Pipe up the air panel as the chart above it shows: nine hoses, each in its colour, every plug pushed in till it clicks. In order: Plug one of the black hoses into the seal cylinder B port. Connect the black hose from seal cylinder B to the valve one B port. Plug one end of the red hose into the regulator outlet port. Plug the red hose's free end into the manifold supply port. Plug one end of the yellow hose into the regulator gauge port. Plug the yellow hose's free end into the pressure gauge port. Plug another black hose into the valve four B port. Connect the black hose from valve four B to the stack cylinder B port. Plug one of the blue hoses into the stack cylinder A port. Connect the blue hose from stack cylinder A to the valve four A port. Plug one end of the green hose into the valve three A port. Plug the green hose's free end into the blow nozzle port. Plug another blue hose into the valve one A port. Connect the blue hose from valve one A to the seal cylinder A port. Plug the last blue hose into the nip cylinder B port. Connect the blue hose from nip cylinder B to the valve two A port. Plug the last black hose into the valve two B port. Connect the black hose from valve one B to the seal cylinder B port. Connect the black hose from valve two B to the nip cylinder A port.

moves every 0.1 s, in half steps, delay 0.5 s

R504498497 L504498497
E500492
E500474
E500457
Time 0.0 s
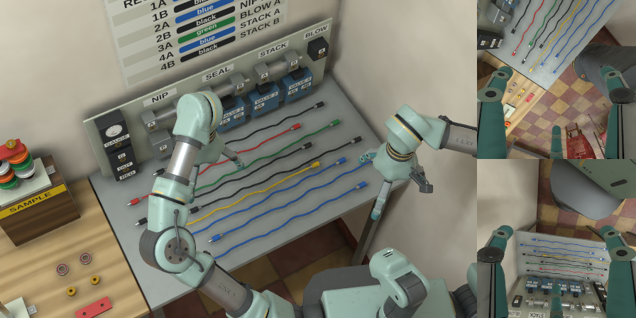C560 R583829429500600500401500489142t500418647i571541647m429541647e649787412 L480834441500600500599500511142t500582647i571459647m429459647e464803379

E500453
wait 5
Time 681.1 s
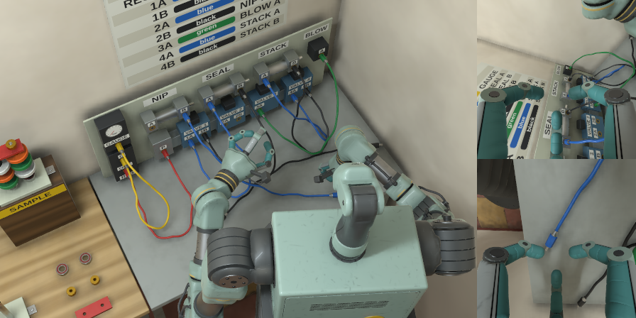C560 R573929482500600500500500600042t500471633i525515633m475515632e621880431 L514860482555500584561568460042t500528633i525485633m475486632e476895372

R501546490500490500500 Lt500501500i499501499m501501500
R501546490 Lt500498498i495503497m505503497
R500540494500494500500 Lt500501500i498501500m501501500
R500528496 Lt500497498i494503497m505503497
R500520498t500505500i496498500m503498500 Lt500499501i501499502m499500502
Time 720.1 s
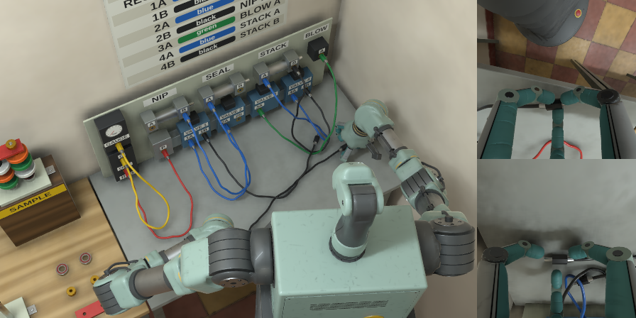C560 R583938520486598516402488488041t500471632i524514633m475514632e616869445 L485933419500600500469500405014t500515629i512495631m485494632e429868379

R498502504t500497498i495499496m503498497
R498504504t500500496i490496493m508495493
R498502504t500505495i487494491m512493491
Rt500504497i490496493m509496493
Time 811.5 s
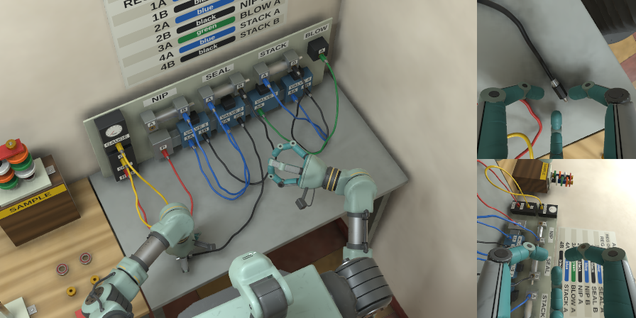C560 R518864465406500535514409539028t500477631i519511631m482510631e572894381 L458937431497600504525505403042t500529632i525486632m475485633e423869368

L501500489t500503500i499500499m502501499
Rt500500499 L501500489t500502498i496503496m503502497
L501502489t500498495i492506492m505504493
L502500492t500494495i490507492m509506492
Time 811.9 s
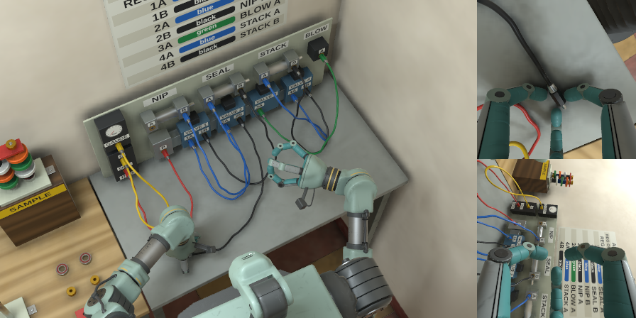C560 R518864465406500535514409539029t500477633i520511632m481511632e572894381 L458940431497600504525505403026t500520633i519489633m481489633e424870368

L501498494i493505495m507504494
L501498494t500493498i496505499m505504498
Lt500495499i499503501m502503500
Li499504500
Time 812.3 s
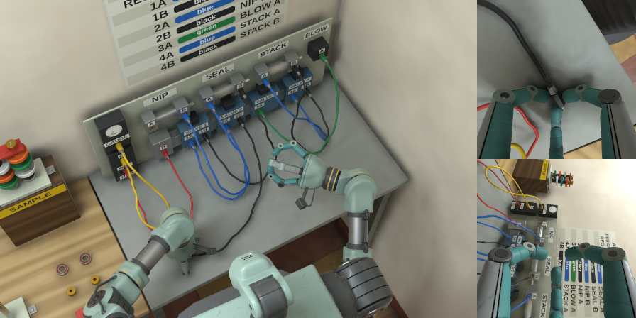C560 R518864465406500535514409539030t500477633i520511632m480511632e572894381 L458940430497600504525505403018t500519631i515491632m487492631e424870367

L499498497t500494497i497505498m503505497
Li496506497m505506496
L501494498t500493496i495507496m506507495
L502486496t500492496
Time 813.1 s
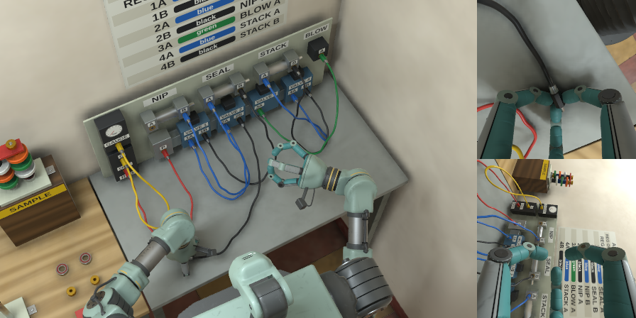C560 R518864465406500535514409539030t500477632i520511632m480511632e572894381 L458940429498600504525505403013t500518631i511492630m490493630e424871367

R496498494499500502500 L525394514500518500500
R488498488497500503500 L527384517500522500500
R475498478492500503500 L524380524503524499500e495444548
R460498466487500505500 L519380531506524496500t500493496i499505498m502506497e494444546
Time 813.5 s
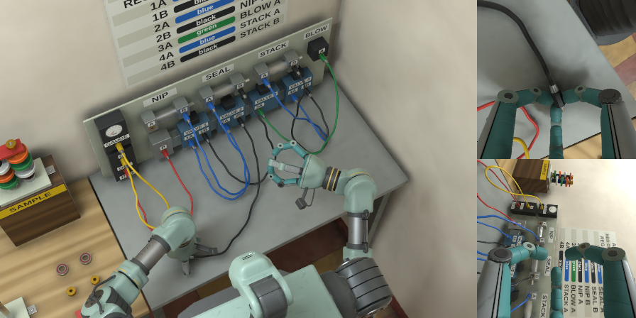C560 R518864465406500535514409539030t500477632i520511632m480511632e572894381 L459936429498600504524505403013t500518632i512493631m490494630e423870367

R448498456484500506500 L512382541512524492500
R438496449481500509500e451514462 L501384551520524490500
R433496445479500508500e447512458 L490388564528526487500
R431498444478500510500e443510456 L482390573534526483500
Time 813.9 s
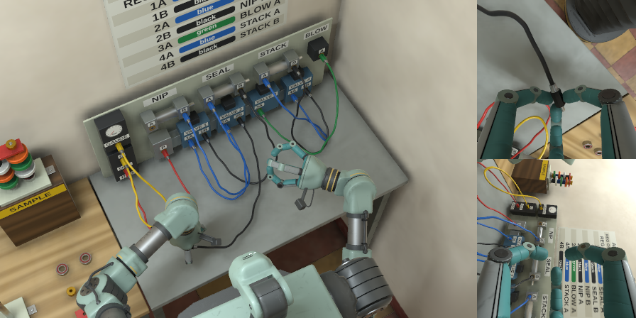C560 R517864465406500535515409540030t500477632i520511632m480511632e572894381 L463919431498600505514505401013t500518632i512493631m490494630e421864372

R431498444476500509500e446508455 L478396576535526481500i500505499m501506497
R431498444476500509500e444506454 L478406571534522483500
R435498446479500508500e444504454 L482424558529518485500
R438498447479500508500e446502455 L486442544523514489500
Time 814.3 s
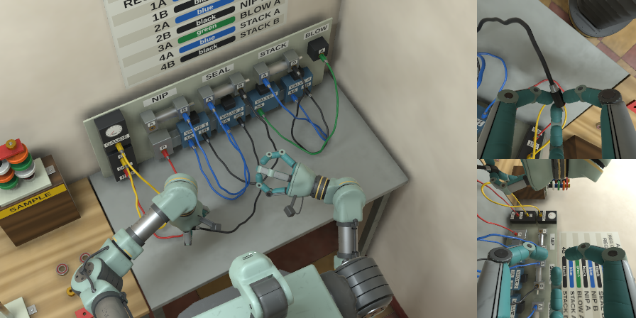C560 R509864458406500535518414548030t500477632i520511632m480511632e567896376 L465901438503599512501512401013t500518632i512493631m490494630e419855379

R447498453483500508500 L492462527
R458498463486500507500 L496478514508504497500
R472498474e490500484
R486496487495500502500e501500498
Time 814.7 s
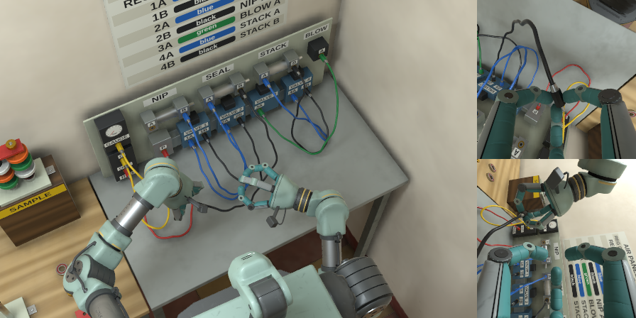C560 R498864450406500535522422559030t500477632i520511632m480511632e558897368 L463885451515595529490531405013t500518632i512493631m490494630e415851379

Re506500505
hold
hold
hold
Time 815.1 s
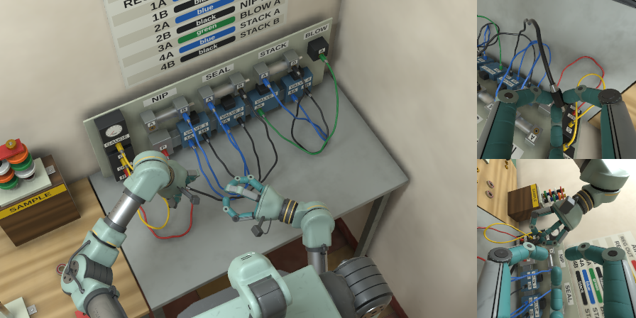C560 R490864443406499535525429566030t500477632i520511632m480511632e551898361 L461879456520591535486538409013t500518632i512493632m490494630e414849379

hold
Lt500492495
R502498496
L503496497
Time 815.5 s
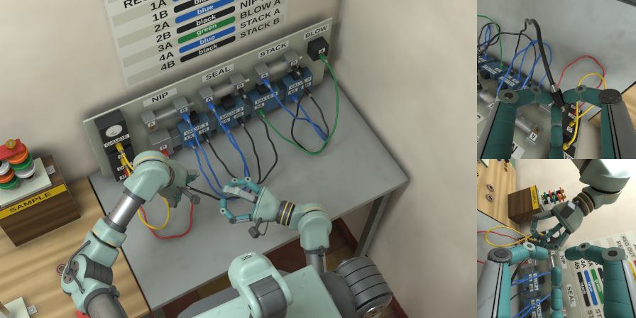C560 R489864442406500535525430567030t500477632i520511632m480511632e551898360 L461879456520591536486539409013t500518632i512493632m490494630e414850379

hold
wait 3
R492508503503498497500
R484520510508498497500
R468538522514496493500e493498519
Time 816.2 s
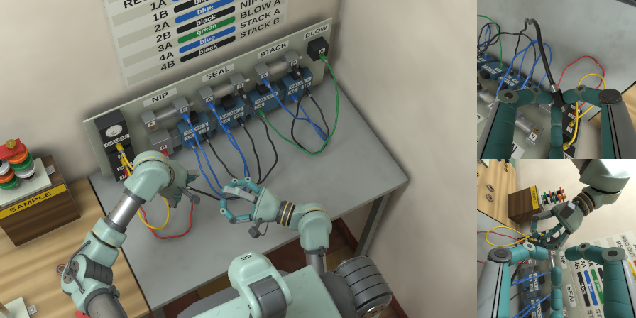C560 R489864442406499535525430567030t500477632i520511632m480511632e551898360 L461879456520591536487539409013t500518632i512493632m490494630e414850379

R453552531519496493500e493498525
R438558535519496491500e497498536
R429554535517496492500e483496536
R425540529e474496537
R427524526e476494537
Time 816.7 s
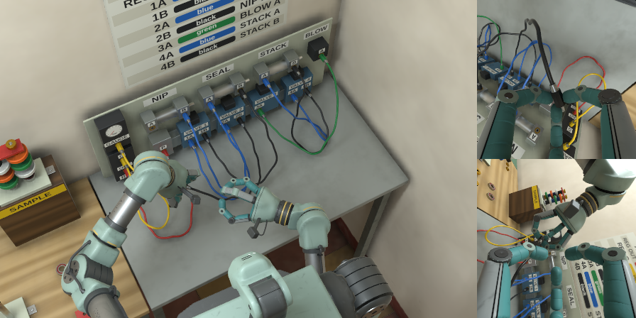C560 R488865442406500534524429566030t500477632i520511632m480511632e551898360 L461879456520591536486539409013t500518632i512493632m490494630e415850379

R434512520e478494534
R446504517e487494534
R463500509e496496527
R478496505e505498522
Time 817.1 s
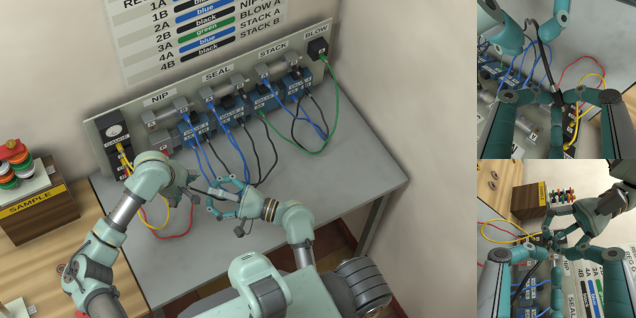C560 R478875449405500532520421559030t500477632i520511632m480511632e550897364 L461879456520591536486539409013t500518632i512493632m490494630e415850379

R488496501e506498516
R496496500
hold
Rt500504500i497499500m503498500
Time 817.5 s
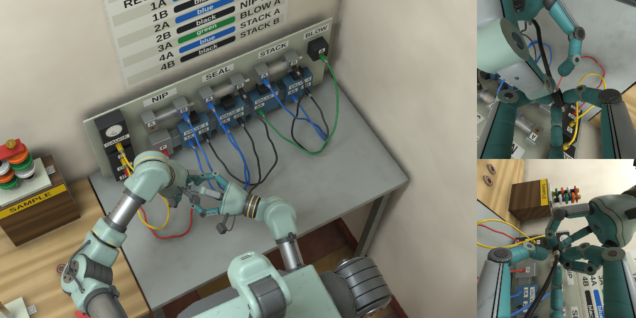C560 R467878452405501532519421558030t500477632i520511632m480511632e546896369 L461879456520591536486539409013t500518632i512493631m490494630e415850379

Rt500505500i496498500m504498500
Rm504498500
Rt500504500i496498500m504498500
Rt500503500i496498500m504498500
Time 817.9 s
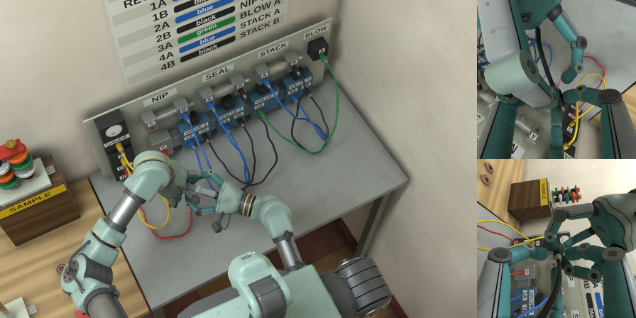C560 R465878453405501532519421558030t500477632i520511632m480511632e547896371 L461879456520591536486539409013t500518631i512493631m490494630e414849379

Rt500503500m504498500
Rt500503500i496498500m504498500
Rt500504500i496498500m504498500
Rt500504500i496498500m504497500 L501498498
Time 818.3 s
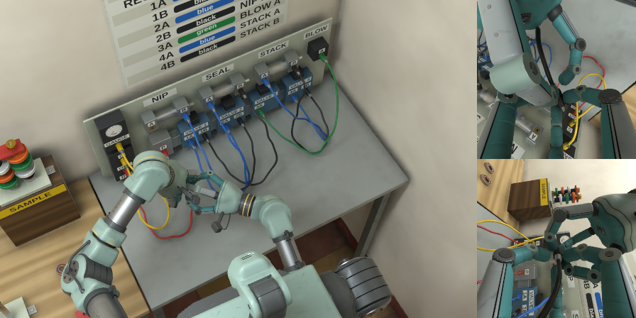C560 R465878453405501532519421558022t500481632i517510632m483510632e547896372 L461879456520591536486539409013t500518631i512493631m490494630e414849379

Rt500504500i501500500m504497500
Rt500504500m504497500
Rt500499500i499499500m501500500
Rt500504496i490494494m507496494 Li500506498m503506497
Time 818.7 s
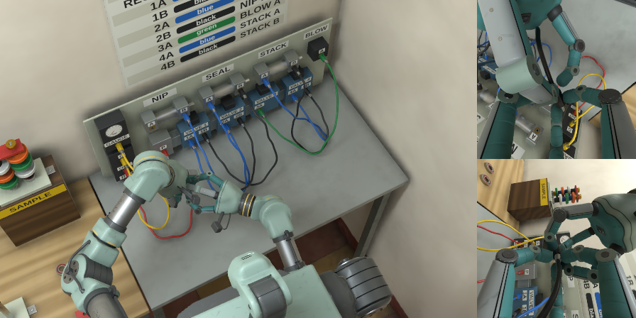C560 R465878453405501532519421558014t500485632i513508632m488507632e547896372 L461879456520591536486539409013t500518631i512493631m490494630e414849379

Rt500510492i484491488m514492487 Lt500492495i499506498m504507496
Rt500513490i482490484m517490483 Lt500491494i499507497
Rt500511493i484491488m515492487
Rt500511492i484491487 Lt500492495
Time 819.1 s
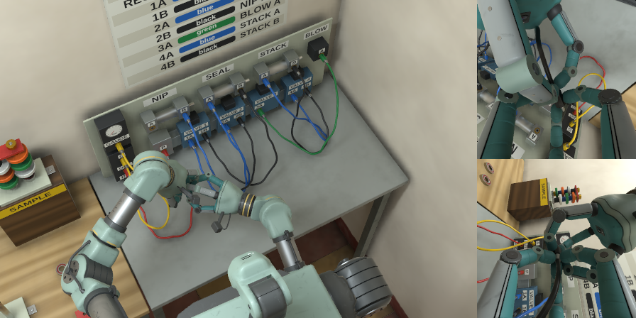C560 R465878453405501532519421558007t500490633i513507633m492505633e547896372 L461879456520591536486539409013t500518631i512493631m490494630e415850379

Ri483490487m516491486
Rt500512492i483490486
Rt500512491m517490485
Rt500513491i482490485
Rm517490484 Li500506499
Rt500514490i480489483m519489483 Lt500491494i499507498m504508495
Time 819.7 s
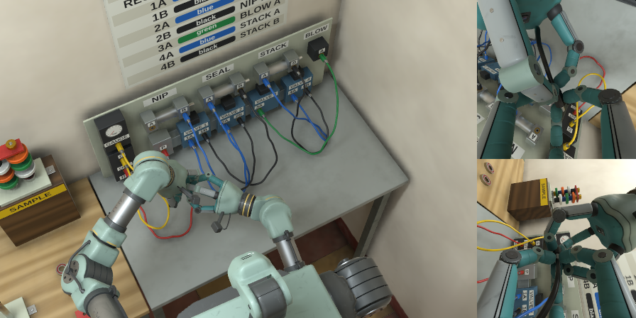C560 R465878453405501532519421558006t500490632i511506632m492505632e547896372 L461879456520591536486539409013t500518631i512494631m490494630e415850379

Rt500516488i478487480m521488480 Lt500495497i499503499m502504498
Lt500500501i499500500m501500500
Rm521488479 Lt500502500i501499500m499499500
Lt500503500i503499500m497499500
Lt500504499i504499499m496499499
Lt500508501i510496500m490495500
Lt500508501i511494501m485492501
Lt500505501i510494502m488493502
Li509495502m494496502
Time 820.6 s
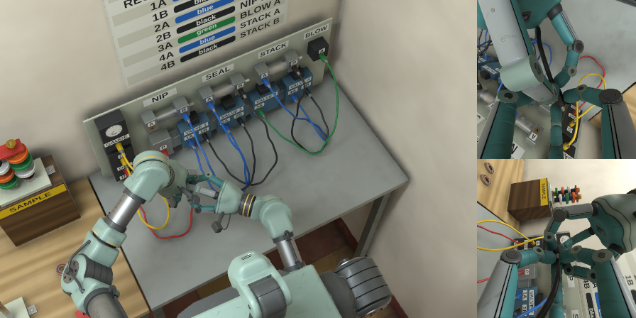C560 R465878453405501532519421558005t500490632i511506633m492505633e547896371 L461879456520591536486539409015t500520632i512493631m490493631e414849379

Li507496502
Lm500500501
Li504499502
hold
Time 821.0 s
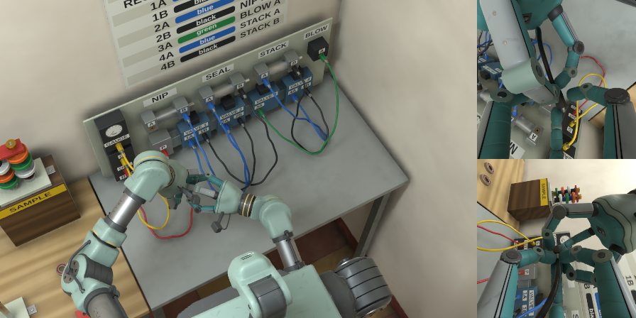C560 R465878453405501532519421558005t500490632i511506633m492505633e547896372 L461879456520591536486539409031t500527632i519489631m481489630e415850379

hold
Li502501501
L502498496i501502501
hold
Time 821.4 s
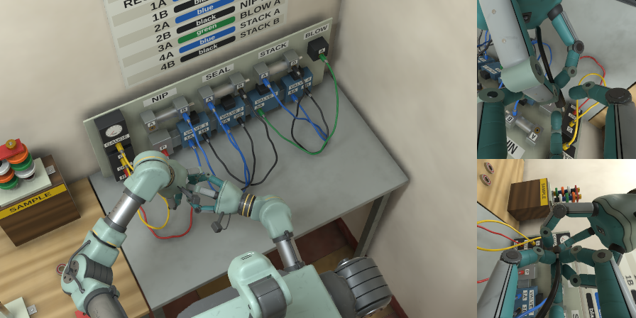C560 R465878453405501532519421558005t500490632i511506633m492505633e547896371 L461879456520591536487539409043t500529633i526483632m475485632e414849379

L502496496i501503501
Li501503501
Li500503501
L500492496i500503500
L497486492i500504500
L493472486
L488458479502502501500
L480444471504502500500i500500499
L468436465507504499500i499498499
Re516500512 L467442467507504499500
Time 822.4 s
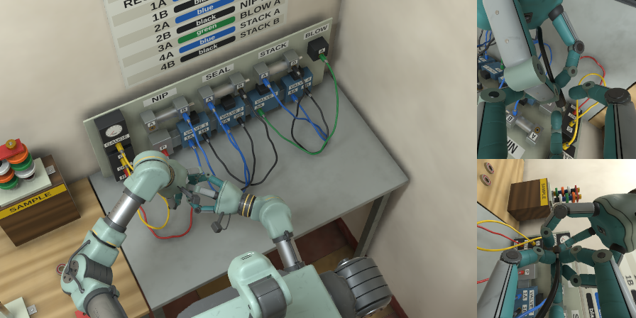C560 R465878453405501532519421558005t500490633i511506633m492505633e547896371 L461878456520591536487539409042t500529633i525484634m475485633e414849379

Re548500529 L476460476
Re578498547
Re594492559
Re595484566
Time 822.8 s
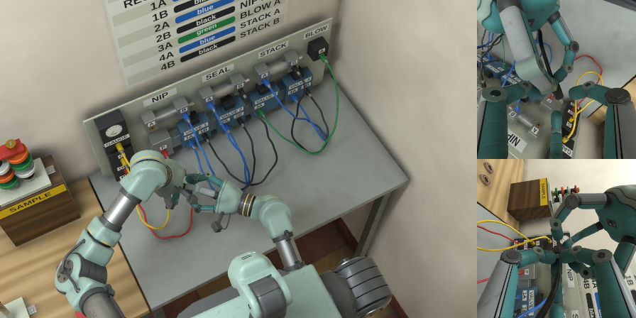C560 R465877453405501532519421558005t500490633i511506633m492505633e547896372 L460873454520591536486539409042t500529633i526488633m475485633e411846379

Re591478571
Re585470573
Re578466575
Re570460577
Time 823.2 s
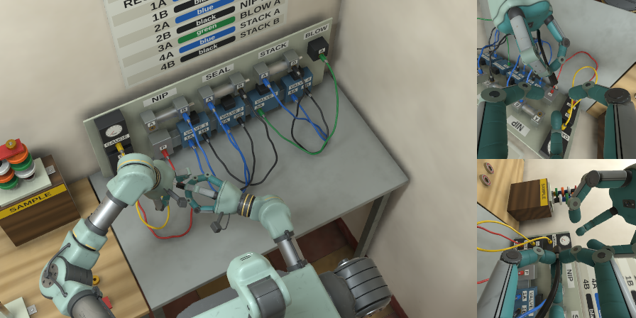C560 R464877453405501532519421558005t500490633i511506633m492505633e553896374 L455866450521590539485542411042t500529633i525486632m475485633e405843376

Re562458575
Re551458570
R498496504501500503500e534464560 L489486486504502500500
R495494511502502505500e514472546 L470470471511504501500
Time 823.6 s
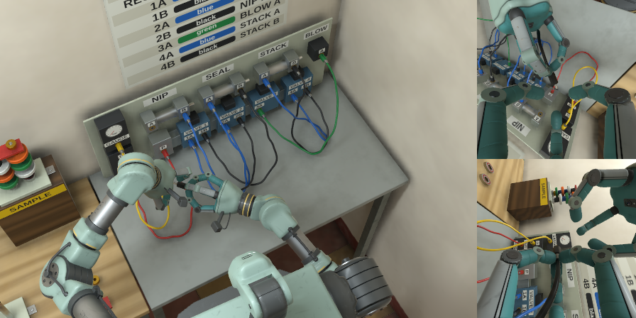C560 R465878453405501532519421558005t500490633i511506633m492505633e568894384 L455866450521590539484542411042t500529633i525486632m475485633e405843376

R486492526501506512500e498472552 L453466450515506500500e454508448
R476490542503510517500 L442474434519506502500e446518431
R469488563503514523500 L440490424519506502500e448532417
R467490582503520528500 L441506418521506503500
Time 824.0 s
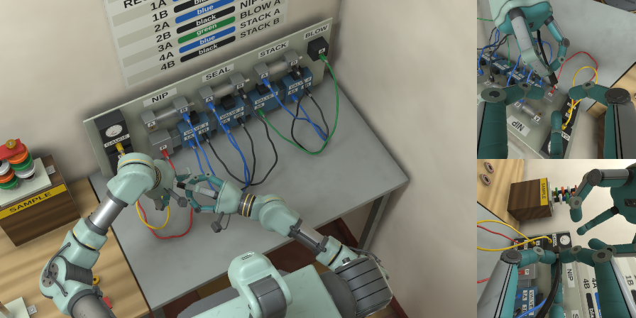C560 R465878453405501532519421558005t500490633i511506633m492505633e579888395 L455866450521590539485542411042t500529633i525486632m475485633e405843376

R466492588500524529500 L445516415521508503500
R466494583496528527500e421488536 L445520413520508505500
R464500567492532523500e410520494 L447520414518508504500
R467506557487536518500e403542462 L448518417518506504500
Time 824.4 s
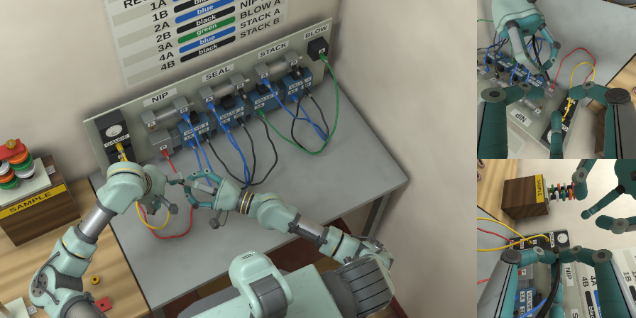C560 R464877456406497534523421557005t500490633i511506633m492505633e580883403 L451862446522588543483547413042t500529633i525486632m475485633e398844369

R467514547483542512500e392560428 L458516430516506503500
R470522541477544507500 L468512446513504501500
R470526537475546502500 L482506467
R472528538471544500500
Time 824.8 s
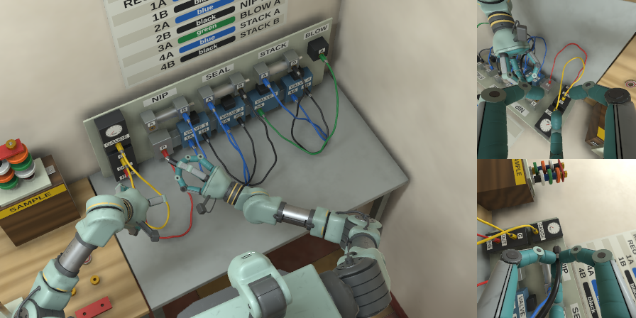C560 R458876471412482545542426552005t500490633i511507633m492505633e573875417 L440864432523582553478557421042t500529633i525486632m475485633e390850352

R471528539472542498500 L500500496502500501500
R469526543473538496500 L503498499
R470522541477532494500
R472516536481526493500
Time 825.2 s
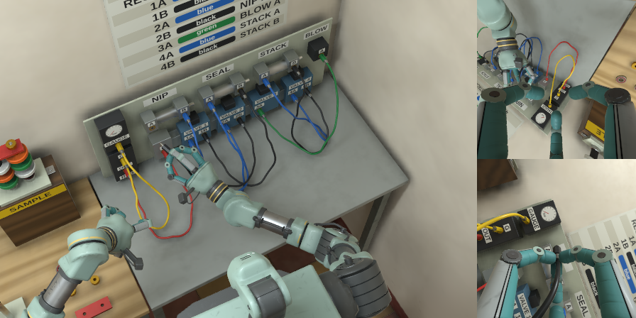C560 R452877480426479564559434547005t500490633i511506633m492505633e558883409 L433867420523577560474564428042t500529633i525486632m475485633e386855334

R480512528486518496500
R487506523
R493502515
hold
